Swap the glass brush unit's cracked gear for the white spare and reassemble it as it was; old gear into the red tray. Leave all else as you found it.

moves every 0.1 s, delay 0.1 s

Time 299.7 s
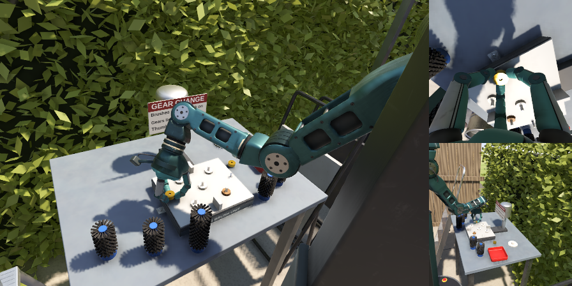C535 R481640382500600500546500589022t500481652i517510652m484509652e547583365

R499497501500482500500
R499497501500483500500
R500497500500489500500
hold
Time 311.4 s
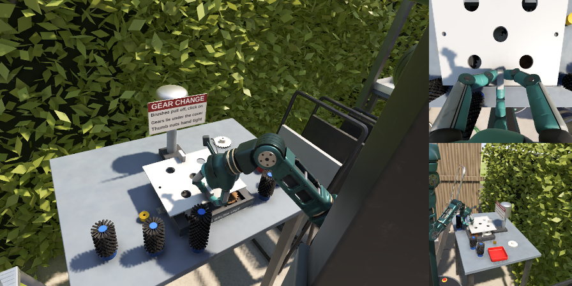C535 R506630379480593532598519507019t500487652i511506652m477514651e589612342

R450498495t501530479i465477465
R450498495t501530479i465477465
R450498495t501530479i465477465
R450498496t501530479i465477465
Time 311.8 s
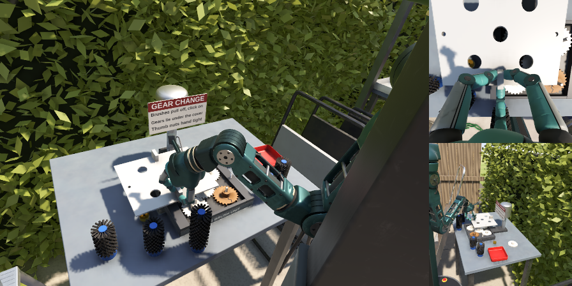C535 R485630377481593531598518506019t500487652i511506652m477514651e570610347

R450498495t501530479i465477465
R450498496500500501500t501530479i465476465
R450498495t501530479i465476465
R450497496t501530479i465476465
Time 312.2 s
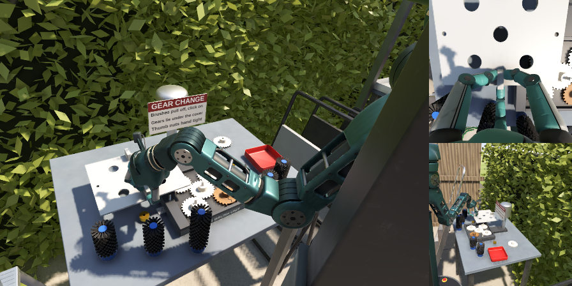C535 R463630376482593531598517506019t500487652i511506652m477514651e551603349

R453498496501499501500t501530479i465476465
R464503497t501530478i465476464
R478508498t501530478i465476464
R490507499t501530479i465476465
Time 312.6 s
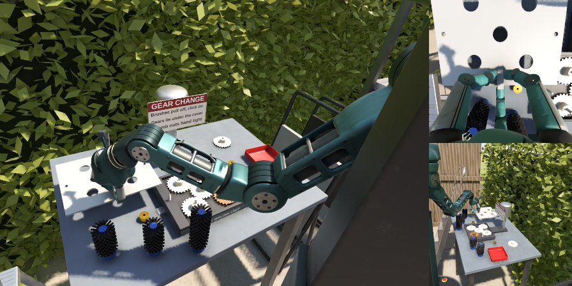C535 R444630375482594531598517507019t500487651i511506652m477514651e535594350

R498501500t501530479i465476465
Rt501530479i465476464m536480477
Rt501530479i465476464
Rt501530479i465476464
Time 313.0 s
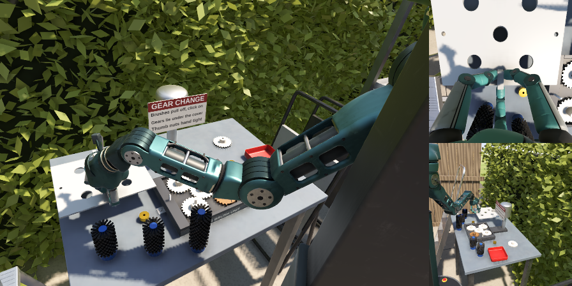C535 R441632375482593530598517507019t500487651i511506652m477514651e534592350

Rt501530479i465476464
R500498500t501530479i465476464m535480477
Rt501530478i465475463
Rt501530478i465475463
Rt501530478i465475463
Rt501530478i465475463
Rt501530478i465475463
R501500500t501530478i465475463m535480478
R501507500t501530478i465475463e500509500
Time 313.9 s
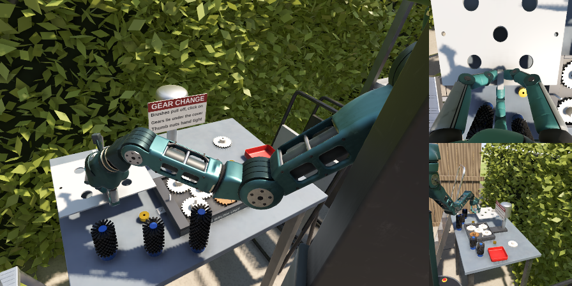C535 R441632375482593530598517507019t500487651i511506652m477514651e534592350

R501515500t501530478i464475463e499517500
R500520500t501530478i464475463e499521500
R500518500t501530478i464475463e499520500
R500513500t501530478i464475462m534481478e499518500
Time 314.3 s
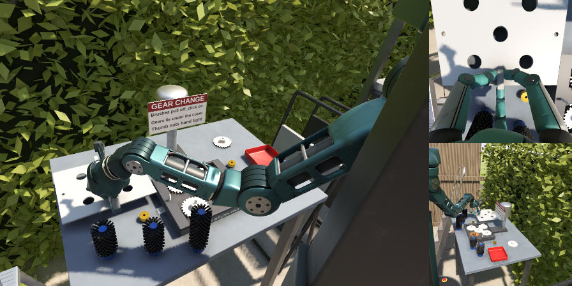C535 R441640375482594530598517507019t500487651i511506652m477514651e534598350

Rt501530478i464475462m534481478
Rt501530478i464475462
Rt501530478i464475462m534481479
Rt501530478i464475462
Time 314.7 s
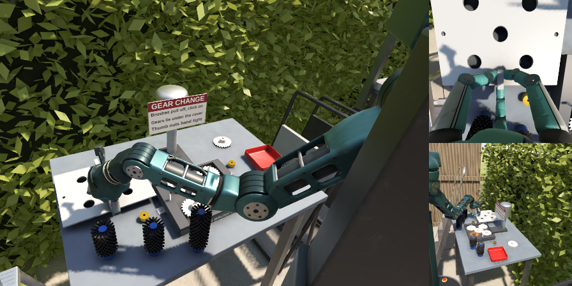C535 R441642375482593530598517507019t500487651i511506652m476514651e533602350

Rt501530478i464475462
R501501500t501530478i464475462
R501507499t501530478i464475462
R501512499t501531478i464474462m534481479
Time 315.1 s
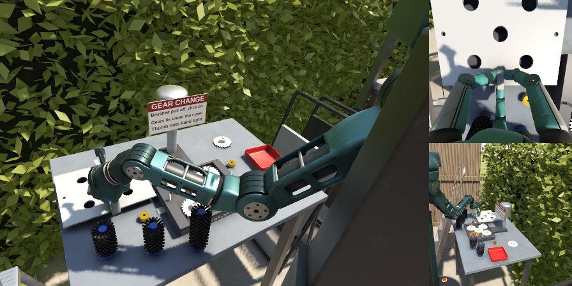C535 R441643375482593530598517507019t500487651i511506652m477514651e533602350

R501513500t501531478i464474462
R501511500t501531478i464474462
R501506500t501531478i464474462
Rt502531478i464474462m534481480
